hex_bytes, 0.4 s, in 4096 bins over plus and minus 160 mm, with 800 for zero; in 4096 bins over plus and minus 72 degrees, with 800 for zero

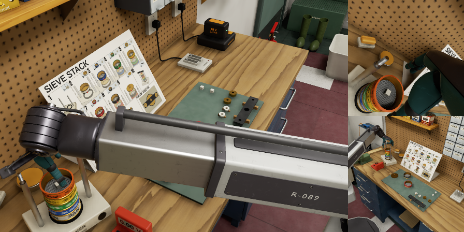R -281 587 519, 11 99 9, -63 0 77, 93, tips 15 -8 122, 24 101 120, 7 102 123, -9 32 77, -18 33 68. Base. Camera 794, 0 64 77, 100 0 0

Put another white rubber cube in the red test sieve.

7FB7FE7CA8008008000008008008007F48008058017F080080080080080C7FC820800800800
